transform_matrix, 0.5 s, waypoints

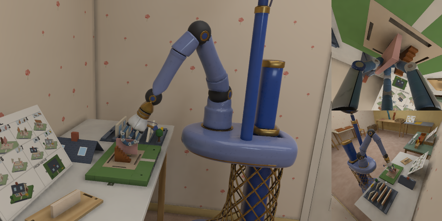R 473 179 79, 47 -2 -88, 1 100 -1, 6, tips 0 -17 147, 6 5 144, -6 5 144. Base. Camera 157 1310 522, 12 -96 -24, -99 -14 5
matrix: -0.881 0.013 0.473 0.473 0.005 1.000 -0.019 0.179 -0.474 -0.015 -0.881 0.079; gripper: 0.006; thumb: 0.000 -0.017 0.147; index: 0.006 0.005 0.144; middle: -0.006 0.005 0.144
base: 0.000 0.000 0.000

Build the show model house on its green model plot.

matrix: -0.881 0.010 0.474 0.473 0.004 1.000 -0.013 0.178 -0.474 -0.010 -0.880 0.067; gripper: 0.007; thumb: 0.000 0.009 0.131; index: 0.001 -0.013 0.135; middle: 0.001 -0.013 0.135
